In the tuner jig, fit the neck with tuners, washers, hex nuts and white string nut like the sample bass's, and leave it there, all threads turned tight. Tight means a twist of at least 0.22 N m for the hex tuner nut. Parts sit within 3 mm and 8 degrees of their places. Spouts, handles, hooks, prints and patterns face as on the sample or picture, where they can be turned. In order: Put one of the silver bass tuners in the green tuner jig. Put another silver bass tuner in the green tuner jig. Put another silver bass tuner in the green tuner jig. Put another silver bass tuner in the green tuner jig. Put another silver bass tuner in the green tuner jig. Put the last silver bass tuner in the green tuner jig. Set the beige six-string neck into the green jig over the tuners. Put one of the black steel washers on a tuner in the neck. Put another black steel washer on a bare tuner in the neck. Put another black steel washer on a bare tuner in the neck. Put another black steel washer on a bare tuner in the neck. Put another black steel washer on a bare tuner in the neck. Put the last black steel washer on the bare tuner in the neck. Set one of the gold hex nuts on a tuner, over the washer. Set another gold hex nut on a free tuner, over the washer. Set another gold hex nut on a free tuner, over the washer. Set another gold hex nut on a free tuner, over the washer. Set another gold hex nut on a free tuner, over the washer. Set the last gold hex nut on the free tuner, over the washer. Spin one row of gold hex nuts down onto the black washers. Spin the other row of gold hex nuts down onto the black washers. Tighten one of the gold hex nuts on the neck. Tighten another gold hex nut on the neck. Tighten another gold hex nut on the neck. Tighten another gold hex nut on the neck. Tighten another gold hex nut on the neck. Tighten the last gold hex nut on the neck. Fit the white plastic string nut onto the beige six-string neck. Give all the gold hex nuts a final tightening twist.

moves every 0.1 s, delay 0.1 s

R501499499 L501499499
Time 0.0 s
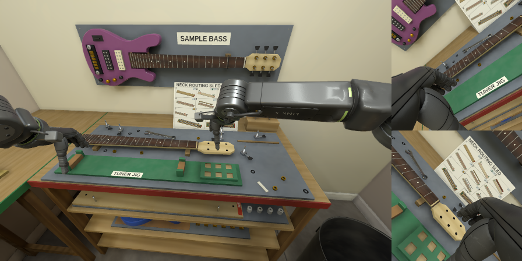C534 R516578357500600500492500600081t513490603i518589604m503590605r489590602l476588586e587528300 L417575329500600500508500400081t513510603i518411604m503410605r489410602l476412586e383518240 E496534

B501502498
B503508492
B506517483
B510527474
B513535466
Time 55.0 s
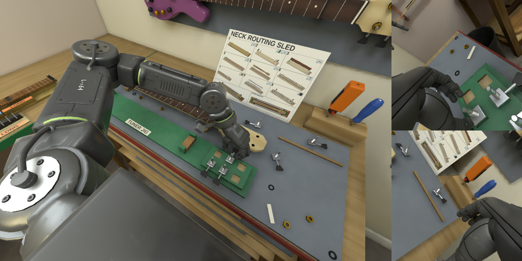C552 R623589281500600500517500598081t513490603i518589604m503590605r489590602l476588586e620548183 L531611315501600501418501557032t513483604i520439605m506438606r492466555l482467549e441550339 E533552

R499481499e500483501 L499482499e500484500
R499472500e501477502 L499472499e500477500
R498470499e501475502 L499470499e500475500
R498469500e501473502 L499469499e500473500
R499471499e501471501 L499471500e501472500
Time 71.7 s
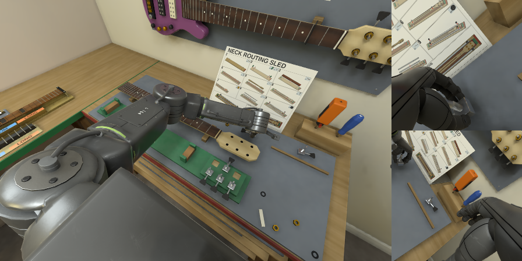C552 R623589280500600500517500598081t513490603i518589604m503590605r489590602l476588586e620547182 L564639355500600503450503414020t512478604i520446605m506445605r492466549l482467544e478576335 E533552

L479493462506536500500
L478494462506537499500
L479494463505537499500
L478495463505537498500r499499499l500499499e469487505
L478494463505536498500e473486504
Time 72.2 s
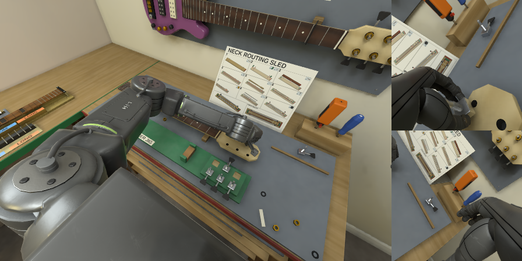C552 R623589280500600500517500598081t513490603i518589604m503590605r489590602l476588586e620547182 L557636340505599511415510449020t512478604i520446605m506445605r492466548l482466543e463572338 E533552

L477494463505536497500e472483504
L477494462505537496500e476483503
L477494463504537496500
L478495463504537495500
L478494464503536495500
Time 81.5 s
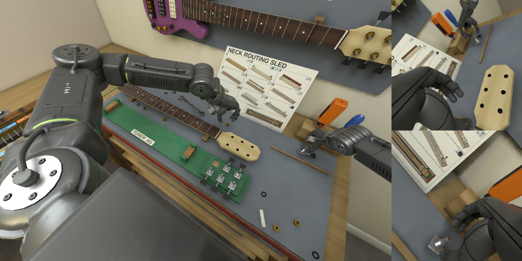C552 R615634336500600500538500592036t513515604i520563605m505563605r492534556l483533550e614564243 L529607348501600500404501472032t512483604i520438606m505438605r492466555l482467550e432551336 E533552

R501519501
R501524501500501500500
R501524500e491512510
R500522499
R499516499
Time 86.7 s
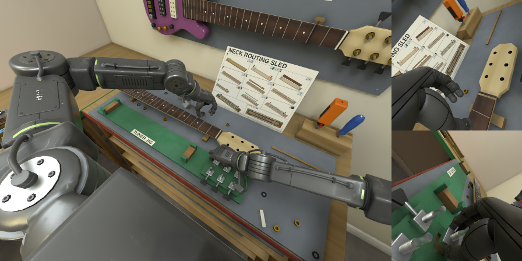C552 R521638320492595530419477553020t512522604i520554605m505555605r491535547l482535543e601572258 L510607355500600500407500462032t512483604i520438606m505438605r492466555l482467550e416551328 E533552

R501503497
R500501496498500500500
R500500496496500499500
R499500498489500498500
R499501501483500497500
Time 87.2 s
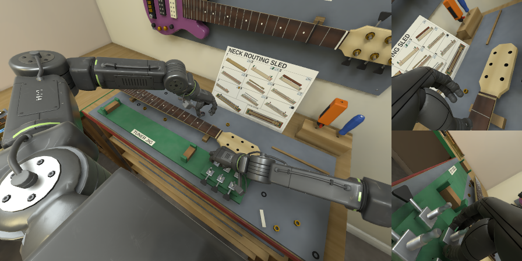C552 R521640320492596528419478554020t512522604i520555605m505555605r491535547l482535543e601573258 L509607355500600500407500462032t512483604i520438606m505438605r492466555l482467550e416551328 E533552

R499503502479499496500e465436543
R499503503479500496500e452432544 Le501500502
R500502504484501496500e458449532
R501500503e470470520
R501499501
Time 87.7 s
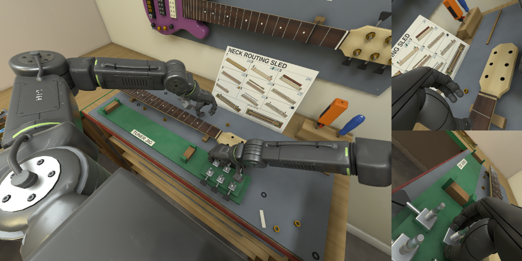C553 R521641320497600503418495557020t512522604i519555605m505555605r491535547l482535543e588552271 L509608354500600500407500462032t512483604i520438606m505438605r492466555l482467550e416551327 E533552

hold
hold
hold
hold
hold
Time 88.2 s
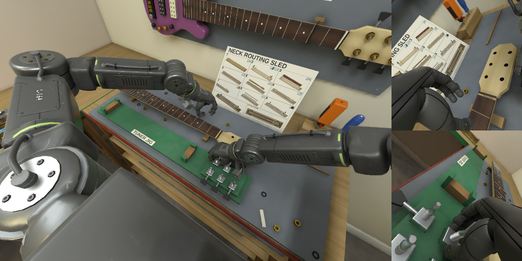C552 R521641321498600500418498558020t513522604i520554605m505555605r491535547l482535543e585548274 L510607355500600500407500462032t512483604i520438606m505438605r492466555l482467550e417551328 E533552

R499500498500500500500t501511497i499494498m500495498
Rt500501500i500500501m500500501e504507498
Rt500499500i500501500m500501500
Rt500499500i500501500m500502500
R501495498t500498499i500502499m500502499
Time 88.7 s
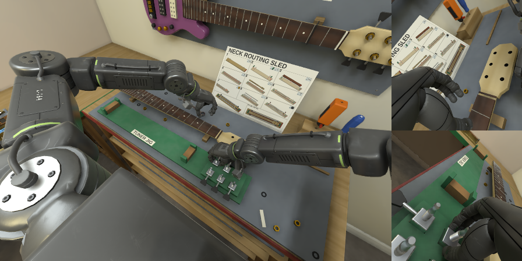C552 R521641321498600500418499558024t512520604i520556606m505557606r491535547l482535543e586550273 L510608355500600500407500462032t512483604i520438606m505438605r492466555l482467550e416551328 E533552

R500489498t500498500i500503500m500503500e507501496
R500478498t500496500i500505500m500504500r500499503l500498502e513500492
R499468497t500498500i500504500l500499502e519501488
R500461497t500499500r500499506l500498505e522501485
R500460497l500500503e520503486
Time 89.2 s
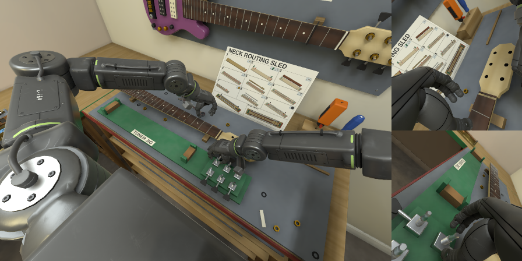C552 R521634321498600500418499558032t512517604i520561606m505561605r491534550l482534545e589549271 L510608355500600500407500462032t512483604i520438606m505438605r492466555l482467550e416551328 E533552

R500466498l500500502
R500475499r500500502l501500501
R500486499r500500502l500500501
Rl500500501
R500498498l500500501
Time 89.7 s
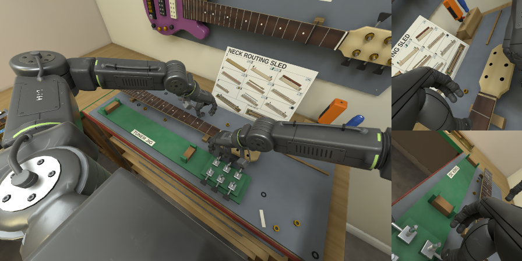C552 R521623321498600500418499558032t512517604i520562606m505562605r491534555l482533548e595548267 L510608355500600500407500462032t512483604i520438606m505438605r492466555l482467550e416551328 E533552

hold
hold
Rl501500501 B499503500
R500499498 B496510500
B491520500
Rl500499500 B486531500
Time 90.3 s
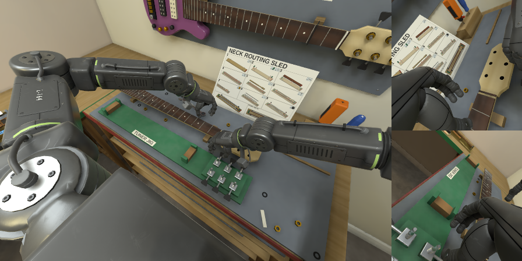C552 R520623321498600500418498558032t512517604i520562606m505562605r491534555l482533550e594548268 L509608355500600500407500462032t512483604i520438606m505438605r492466555l482467550e416551328 E533552

B482541500
B479549500
B476554500
B475558500
B474559500
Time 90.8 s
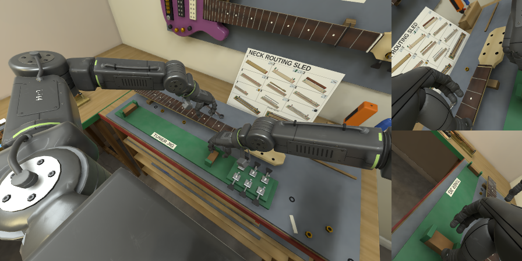C552 R521623321498600500418499558032t512517604i520562606m505562605r491534555l482532550e598548267 L509608355500600500407500462032t512483604i520438606m505438605r492466555l482467550e419551327 E533552

B475558500
B476555500
B478550500
B481543500
B485534500
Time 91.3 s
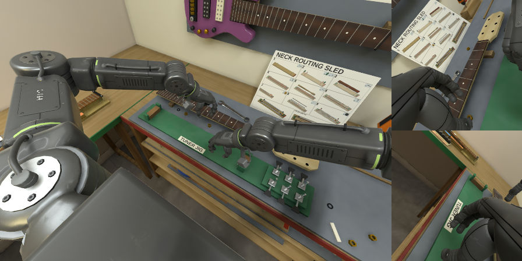C552 R522623321498600500418499558032t512517604i520562606m505562605r491534555l482532550e599548267 L510608355501600500407500462032t512483604i520438606m505438605r492466555l482467550e420551327 E533552

B489524500
B494513500
hold
hold
hold
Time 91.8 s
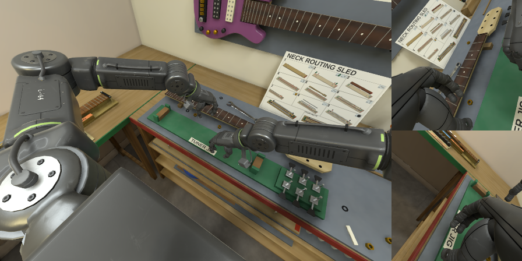C552 R522623321498600500418499558032t512517604i520562606m505562605r491534555l482532550e596548267 L511608355500600500407500462032t512483604i520438606m505438605r492466555l482467550e418551328 E533552

hold
hold
R502500502500504500500t500497500i500503500m500503500 Lt500503500i500497500m500497500
R509502506500509500500t500492500i500508500m500509500 Lt500508500i500492500m500492500
R520504514500517500500t500486500i500513500m500514500e506510496 Lt500513500i500487500m500487500
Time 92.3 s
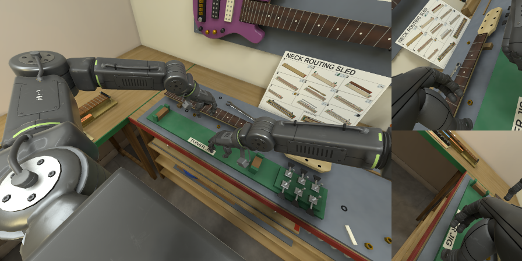C552 R522623322498600500419499559036t512515604i520563606m505563605r491534555l482532550e595548267 L510608355501600500407500462035t512484604i520437606m505436605r492466555l482467550e417551328 E533552

R527506522500525500500t500483500i500516500m500516500e507516495 L502500499t500517500i500484500m500484500e501499501
R532507528500531500500t500486500i500514500m500513500e505514495 L501503505500498500500t500518500i500483500m500483500e503501502
R534508531501535499500e503518497 L499508514500494500500t500514499m500486500e503501503
R535508532501536499500e500513499 L497516530500488500500i500493499e509505506
R536508533501536499500e498520500 L495524544500483500500
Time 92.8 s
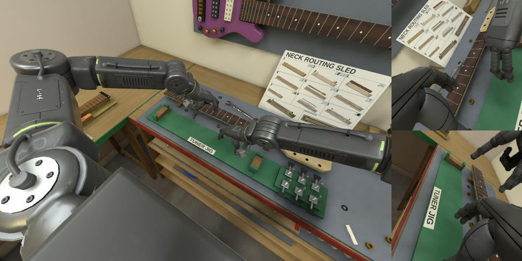C552 R532625332498600500447499585075t512496604i520583606m505583605r491534555l482532550e597552266 L509609358500600499409500459081t512508604i520414605m505413606r492466555l482467550e417550328 E533552

R537508533501536499500e495519502 L495530556501480500500
R538508533500536499500e491519505 L494534561501478500500
R537509533500537499500e486516509 L494535563501477500500
R537509533500537499500e483515510 L493535564501476500500
R536508533501537499500e478514514 L494534563501476500500
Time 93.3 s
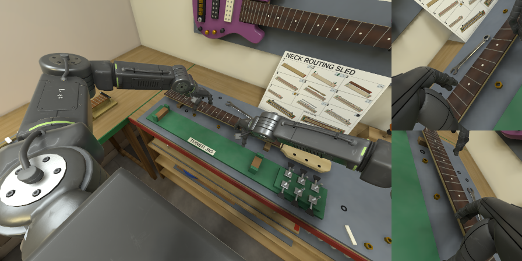C552 R547630346499600500495500600076t512495604i520584606m505583605r491534555l482532550e595560267 L507622381501600499424500435081t512509604i520412605m505411606r492466555l482467550e424554332 E533552

R536508532501536499500e474513516 L494532559502478501500
R535508531501535499500 L496525547502482501500
R533507529500533499500 L497518534502487500500
R527505523500527499500 L498509519
R519503516500520499500 L498504508501496500500
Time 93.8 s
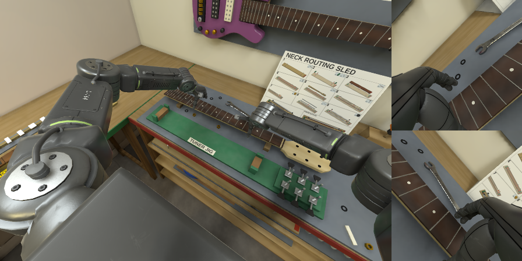C553 R562634359500600500543500590076t512495604i520584606m505583605r491534555l482532550e585565272 L505634401500600499443500418081t512509604i520412605m505411606r492466555l482467550e437560337 E533552

R510501508
hold
hold
hold
hold
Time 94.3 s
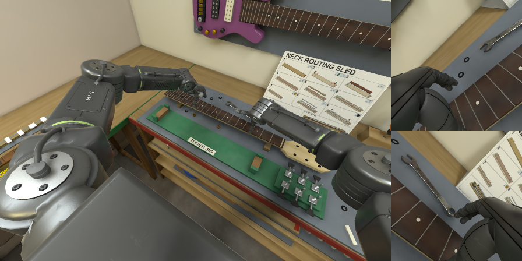C552 R565634363500600500555500584076t512495604i520584606m505583605r491534555l482532550e579567275 L505634403500600500445500416081t512509604i520412605m505411606r492466555l482467550e439561337 E533552

hold
R501503498e497509499 L502503497
R502508498501501501500e497513498 L503507497
R503514498e495518496 L504513497
R502517498e492520497 L503516498
R501515498e491519498 L502515498
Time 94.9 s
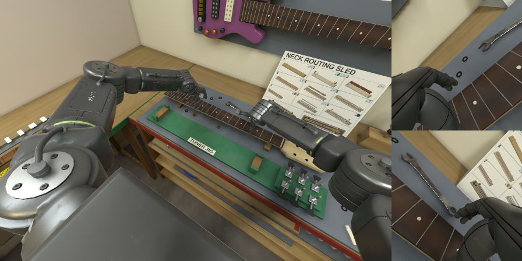C552 R566636363500600500555500583076t512495604i520584606m505583605r491534555l482532550e578570274 L505637403500600500445500416081t512509604i520412605m505411606r492466555l482467550e440562337 E533552

R500513497e492515498 L501512498
Re494510499 L500507498
R500503498
hold
hold
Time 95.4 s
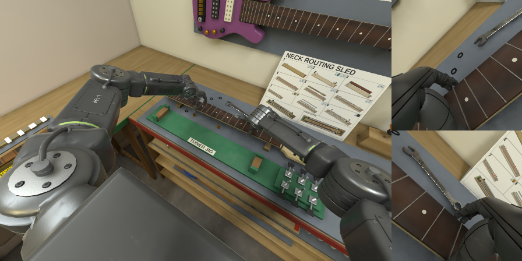C552 R566642363500600500555500583076t512495604i520584606m505583605r491534555l482532550e577576273 L506642403500600500445500416081t512509604i520412605m505411606r492466555l482467550e442565337 E533552

hold
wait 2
R501498497
L501498497
hold
hold
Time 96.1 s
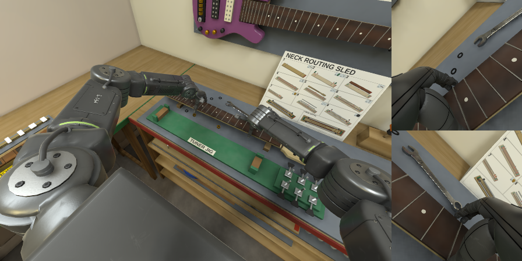C552 R566642363500600501555500583076t512495604i520584606m505583605r491534555l482532550e577576273 L506642403500600500445500416081t512509604i520412605m505411606r492466555l482467550e442565337 E533552

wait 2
Rt500506500i500496500m500495500 Lt500492501i500505501m500504500
R500500498 L500500498
Rt500505500m500495500 Lt500493500i500505500m500504499
Rt500505500i500497500m500495500 Lt500496500i500504500m500504500
Rt500505500i500497500m500495500 Lt500495500i500504500m500505500
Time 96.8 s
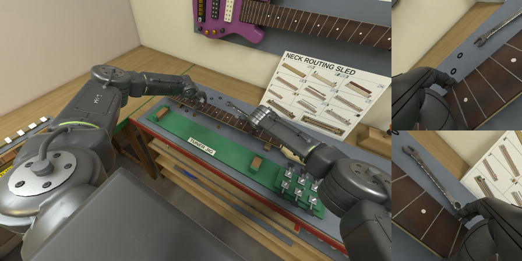C552 R566642363500600501555500583065t512501604i520580606m505578605r491534555l482532550e577576273 L506642402500600500445500416073t512502604i520417606m505415605r492466555l482467550e442565337 E533552

Rt500505500i500497500m500495500 Lt500499500i500505500m500505500
Rt501500500i500497500m500495500 Lm500505500
Rt500499500i500497500m500495500 Li500499500m500505500
Ri500497500m500495500 Lm500505500
Ri500497500m500500499 Lt500493501i500503500m500502500
Ri500497500m500501500 Lt501480500i499510500m500507499r500500498l500499499
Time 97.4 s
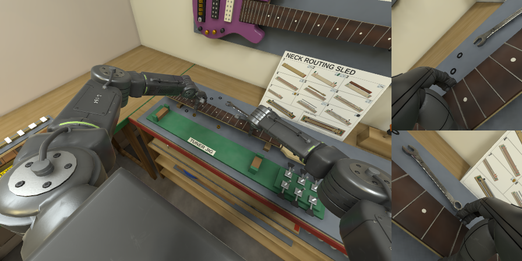C553 R566642363500600501555500583056t512503604i520574606m505570606r491534555l482532550e577576273 L506642402500600500445500416067t512501604i520421605m505423605r492466555l482467550e442565337 E533552

R500498498i500497500 L500498498t502469498i499515500m500513499l501500498
R500494498i500497500e499503500 L500494498t502467496i499515500m500515498r500500497l501500498
R500488497i500496500e502502499 L500487498i499517500m500517498l501500498
R499478495t500506500i500499499m500497499 L499476495r500500498l501500498
R496468490t501519499i499494499m500492498r500500498l500501499 L496466491r500500498l500500498
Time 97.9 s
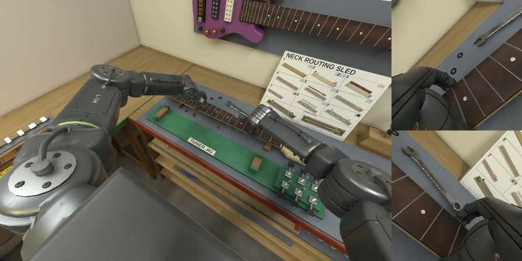C553 R566641363500600500555500583056t512503604i520571606m505571606r491534555l482532550e577576272 L506641402500600500445500416061t513497605i520423605m506423605r492466552l483467547e442564337 E533552

R490462481t502530496i499487499m500487497l501500498e522482496 L489460481r500500498l500500498
R483462471t502530494i499485498m500485497r500500497l501500498e526480493 L483460472
R477470463t502523493i499484497m500485497l501500498 L477467463r500500498l500499498
R474477459t499490503i501501501m500503503r500500502l500500502e521486491 L474474459
R480487468t498490505i501501502m500502503e513488495 L480484467t497469495r500499498
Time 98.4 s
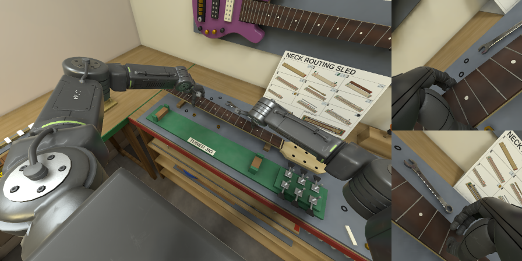C553 R562627356500600501555499583007t514535599i519555603m505554602r492533552l482533547e587570269 L501628395500600501446500416061t515497605i520423605m505423605r492466550l482467545e430558334 E533552

Rt498491505i501501502m500500503e506493498 L489491480
Rt499501501i500497500
R500500497t500504500i500495500m500495500 Lt493469495r500499499l500499499
Rt500505500i500495500m500494500
Rt500504500i500496500m500494500
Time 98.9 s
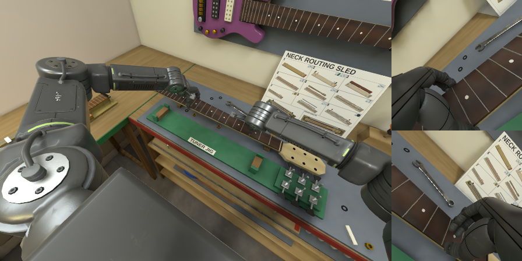C553 R557624348500600501555499583014t512527604i520554605m505554606r492534555l482533550e591567268 L496624388500600500446500416061t517496605i519422605m505423605r492465548l482466543e422556331 E533552

Rt500504500i500495500m500494500
Rt500504500i500495500m500494500 L500496497500500500500t492469495m501516498r499499499
Rt500504500i500495500m500494500
Rt500495500i500504500m500506500
R501500499t500488500i500511500m500513500
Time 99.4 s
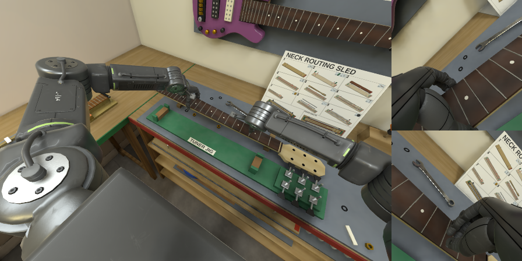C552 R557624348500600501555500583000t513534605i520546605m505544606r492534555l482533550e591567268 L496624388500600500447500415061t515496605i519422605m505423605r491464547l482465543e422556331 E533552

R501500499501499501500t500483500i500516500m500518500e500496501 L500497498500501500500
R502500500501499502500t500482500i500518500m500518500 L500497497500500500500t492469495i501518500
R503501501502498503500t500482500i500518500m500518500
R504501502502498503500t500482500i500517500m500517500 L501498497500500500500
R504502503502498503500t500483500i500515500m500516500
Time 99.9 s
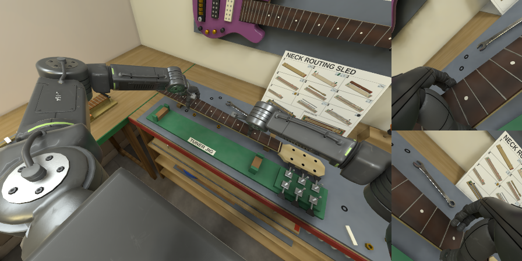C553 R557625349498600501554500584044t513512605i520568606m505568606r492534555l482533550e591566268 L496624388499600501448500414061t513496605i520422606m505423605r491464547l482465543e422556331 E533552

R505502503502498503500m500510499 L501498497500500500500
R504502503502497503500 L500497497
R504502502502497503500 L500497497500500499500
R504502502502497504500
R504502502502498504500 L500497497500500500500
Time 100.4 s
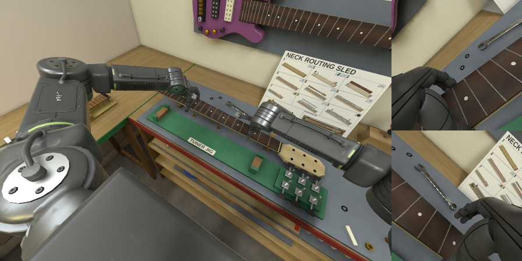C553 R559626351494600504551500586076t513495605i520583606m505583605r492534555l482533550e592568266 L496624388500600501450500413061t512496605i520422606m505423605r491464547l482465543e422556331 E533552

R504502503502498504500 L500497497500500500500
R504502503502498503500
R504502502502498503500 L501498498500500500500
R503501501
R502500500501499502500
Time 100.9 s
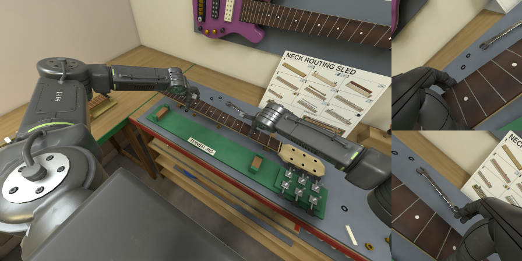C553 R560627353489599506549501587076t513495605i520583606m505583605r492534555l482533550e593569265 L496624388500600501452501412061t511496605i520423606m505423605r491464547l482465543e422556331 E533552

L500497497
L500497497
hold
hold
R500504498 Lt497470495
R499509499501500500500
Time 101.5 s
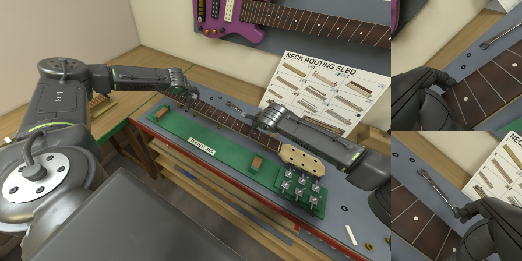C553 R560627353487599506548501588076t513495605i520583606m505583605r492534555l482533550e594569265 L496624388500600501452501412061t511496604i520423606m505422605r491464547l482465543e422556331 E533552

R498515500
R497518500
R497517500
R497513500
R498508499
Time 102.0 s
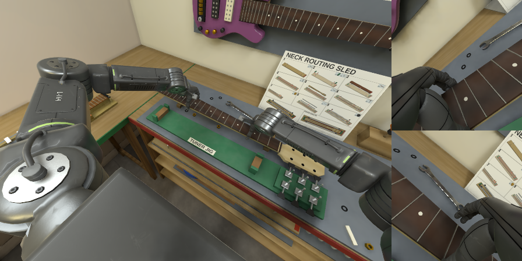C553 R559633354487599507548500588076t513495605i520583606m505583605r492534555l482533550e592573265 L496624388500600501452501412061t511496604i520423606m505423605r491464547l482465543e422556331 E533552

hold
Lt498470496
hold
hold
Rt500504500i500496500m500495500 Lt499465494i499520499m500519497
Lt499464493m500520497
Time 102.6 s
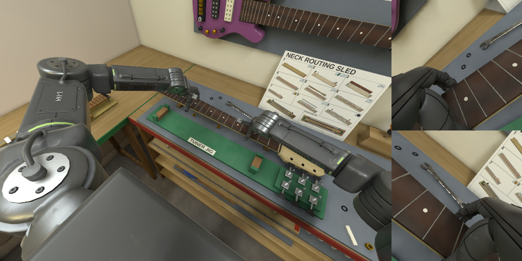C553 R559635354487599507548500588076t513495605i520583606m505583605r492534555l482533550e591574265 L496624388500600501452501412061t511496604i520423606m505423605r491464547l482465543e422556331 E533552

Rm500495500
Rt500503499i500497499m500495500
Rt500503500i500496500m500495501
Rt500504500i500496500m500495500
Rt500505500i500495500m500495500
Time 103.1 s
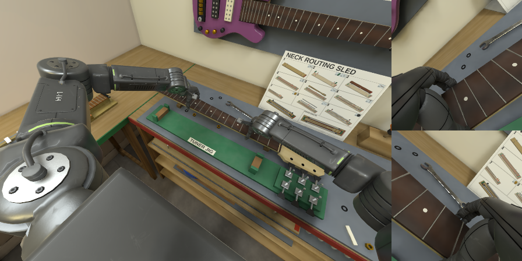C553 R559635354487599507548500588062t513501605i520576605m505575605r492534555l482533550e591574265 L496624388500600501452501412061t511496604i520423606m505423605r491464547l482465543e422556331 E533552

Ri500496500m500495500
Rt500504500i500495500m500495500
Rt500499500i500495500m500495500 Lt500464493i499521499
Ri500495500m500499500
Rt500501500i501500500
Rt501516500i500495500m500494499r500500499l500500499
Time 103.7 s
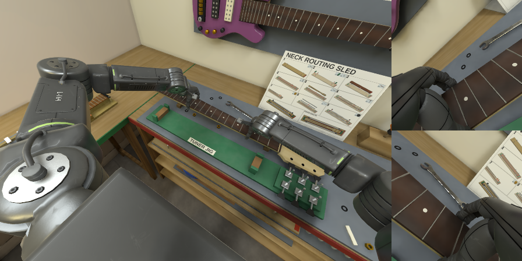C553 R559635354487599507548500588053t513503604i520569605m505569606r492534555l482533550e591574265 L496624388500600501452501412061t512496604i520423606m505423605r491464547l482465543e422556331 E533552

Rt502530496i499488499m500487497r500500498l500500498
Rt503538492i498482497m499482495r500500497l501500498
Rl501501498
Rt503537490i498481496m499480494r500500498l501501498
Rm500481494r500500498l500500498
Rr500500498l500500498
hold
Rr500500498l500500498
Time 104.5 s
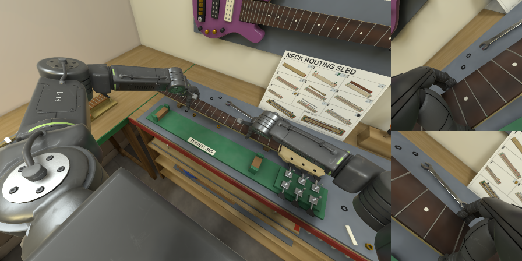C553 R559636354487599507548500588047t513508604i519567605m505567605r492533551l482533545e591574265 L496624388500600501452501412061t512496604i520423606m505423605r491464547l482465543e422556331 E533552

hold
hold
Rr500501499l500501499
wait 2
R501497498 L500498498499500499500
R501495499500499499500r500501499l500501499
R502493500500499498500 L500497498499500498500
R502490501499499497500e497490506 L499497498498500497500t501464493
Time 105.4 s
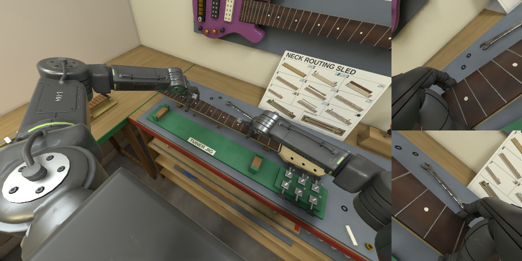C553 R559635354487599506547500588047t513508604i520567605m505567605r492535548l482535543e591574265 L496624388500600500453501412061t512496604i520423606m505423605r491464547l482465543e422556331 E533552

R502487500498499496500 L499497498498500496500
R501484500498499495500r499501499 L498498498497500495500
R499482497498500495500 L498498497497500495500
R498481494498501494500 L497498495497501494500
R495481490498501495500 L495497492497502495500
